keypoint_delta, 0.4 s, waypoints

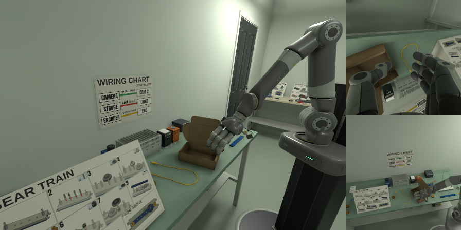R 238 405 727, -52 85 -12, -56 -44 -70, 52, tips 0 -43 176, 30 32 178, 0 33 178, -30 33 178. Base. Camera 563, 1 31 95, 100 -3 0

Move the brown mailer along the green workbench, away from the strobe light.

R495508498490491510509512523t500510500i500497500m500497500r500497500
